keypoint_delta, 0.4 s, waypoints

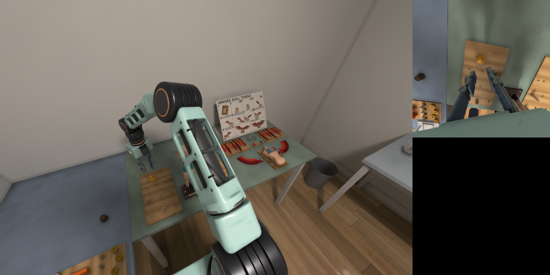R -303 637 512, 2 100 -1, 63 0 77, 31. Base. Camera 766, 0 64 77, 100 0 0

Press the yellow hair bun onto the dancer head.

R488543509496500505504500498
